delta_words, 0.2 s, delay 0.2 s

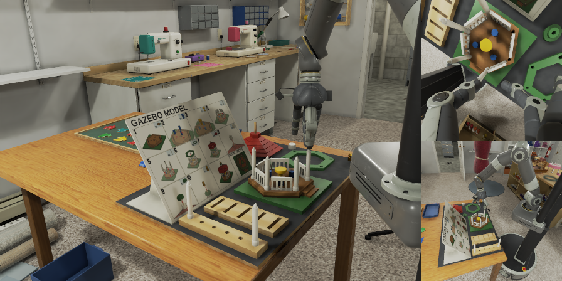R 284 372 1040, -3 98 -20, 14 20 97, 41, tips 0 -34 174, 30 124 157, 0 31 178, -30 124 157. Base. Camera 527, -1 33 94, 100 4 0

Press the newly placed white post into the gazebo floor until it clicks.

R left 1 down 1 away 2 open 3t500499504i500500500m500502500r500500500 B500500500
